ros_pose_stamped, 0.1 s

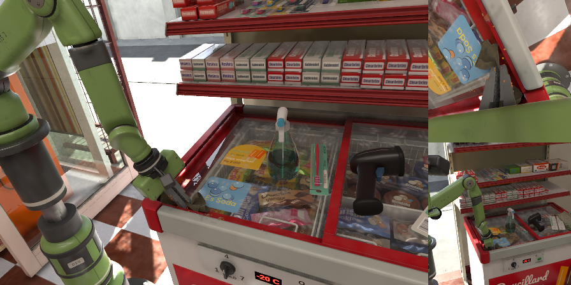R 436 10 4, 37 14 -92, -38 -88 -29, 5. Camera 707 -466 488, -30 80 -51, 95 28 -13
pose: {position: {x: 0.4356, y: 0.0097, z: 0.0036}, orientation: {x: -0.954, y: 0.221, z: -0.168, w: 0.111}}
gripper: {position: 0.0050}

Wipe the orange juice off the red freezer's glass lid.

pose: {position: {x: 0.4498, y: 0.0071, z: 0.0026}, orientation: {x: -0.961, y: 0.189, z: -0.173, w: 0.106}}
gripper: {position: 0.0066}
